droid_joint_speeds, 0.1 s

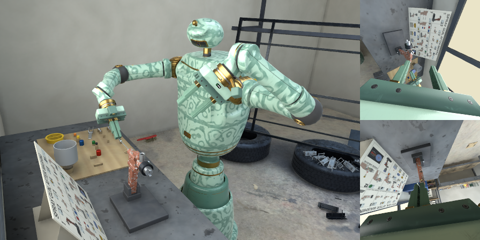R joints 91 22 -89 83 130 -53 152, 533 63 223, 2 77 -63, -100 2 -1, 3. L joints 2 90 42 112 -100 94 -110, 439 401 435, 62 -35 -71, 70 -18 70, 52. Torso joints 339. Base. Camera 887 1039 708, -51 -77 -37, -84 54 4

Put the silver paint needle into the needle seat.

[0.02, -0.22, -0.03, -0.14, -0.07, 0.06, 0.08, 1.00, 0.00, 0.00, 0.00, 0.01, 0.00, 0.00, 0.01, 0.53, 0.000, 0.000, 0.000, 0.00]
